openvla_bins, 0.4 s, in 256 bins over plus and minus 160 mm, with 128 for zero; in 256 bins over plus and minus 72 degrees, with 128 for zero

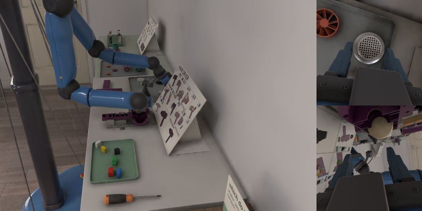R -73 -15 1421, 3 1 100, -100 -3 3, 65. L 89 -89 1699, 53 65 54, 28 47 -84, 62. Base. Camera 802, 1 -87 -49

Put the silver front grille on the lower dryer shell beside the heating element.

128 128 128 128 128 128 176 132 133 132 128 128 128 168 128 128 128
